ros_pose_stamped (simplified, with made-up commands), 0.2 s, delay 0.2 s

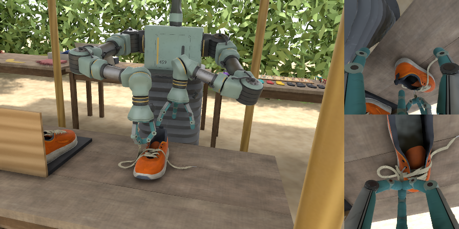R 504 -52 93, 8 4 -100, 73 68 9, 0, tips 0 -7 134, 6 4 135, -6 5 134. L 330 54 127, 5 -6 -100, 35 94 -4, 142, tips 0 82 146, 71 -41 147, -71 -41 147. Base. Camera 1448 172 535, -94 -11 -32, -13 99 5
right_pose: {position: {x: 0.5042, y: -0.0515, z: 0.0927}, orientation: {x: 0.401, y: 0.915, z: 0.036, w: 0.026}}
right_gripper: {position: 0.0000}
right_thumb: {thumb_x: 0.0000, thumb_y: -0.0066, thumb_z: 0.1340}
right_index: {index_x: 0.0059, index_y: 0.0038, index_z: 0.1347}
right_middle: {middle_x: -0.0059, middle_y: 0.0046, middle_z: 0.1341}
left_pose: {position: {x: 0.3296, y: 0.0539, z: 0.1265}, orientation: {x: 0.175, y: 0.984, z: -0.027, w: 0.032}}
left_gripper: {position: 0.1421}
left_thumb: {thumb_x: 0.0000, thumb_y: 0.0824, thumb_z: 0.1463}
left_index: {index_x: 0.0714, index_y: -0.0412, index_z: 0.1465}
left_middle: {middle_x: -0.0710, middle_y: -0.0409, middle_z: 0.1470}
base: {forward: 0.0000, left: 0.0000, turn_left: 0.000}

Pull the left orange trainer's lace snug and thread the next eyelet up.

right_pose: {position: {x: 0.5030, y: -0.0477, z: 0.0895}, orientation: {x: 0.400, y: 0.915, z: 0.036, w: 0.027}}
right_thumb: {thumb_x: 0.0000, thumb_y: 0.0019, thumb_z: 0.1279}
right_index: {index_x: -0.0060, index_y: -0.0035, index_z: 0.1246}
right_middle: {middle_x: 0.0054, middle_y: -0.0028, middle_z: 0.1252}
left_pose: {position: {x: 0.3296, y: 0.0538, z: 0.1266}, orientation: {x: 0.176, y: 0.984, z: -0.027, w: 0.033}}
left_thumb: {thumb_x: 0.0000, thumb_y: 0.0828, thumb_z: 0.1463}
left_index: {index_x: 0.0710, index_y: -0.0411, index_z: 0.1467}
left_middle: {middle_x: -0.0701, middle_y: -0.0407, middle_z: 0.1469}
